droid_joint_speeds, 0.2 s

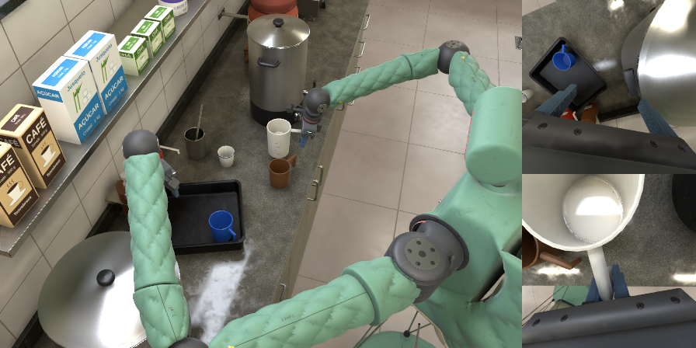R joints 88 43 -99 109 -101 70 26, 761 -114 988, 14 13 -98, 68 -74 0, 14. L joints 97 78 -79 107 96 -106 30, 665 558 1263, 0 0 -100, 0 100 0, 110. Torso joints 759. Camera -119 886 2257, 50 -45 -74, -67 -74 0

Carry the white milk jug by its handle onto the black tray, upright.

[0.14, 0.01, -0.03, 0.03, 0.12, 0.03, 0.00, 1.00, 0.01, -0.01, 0.01, -0.01, 0.01, -0.02, 0.00, 0.00, -0.013]
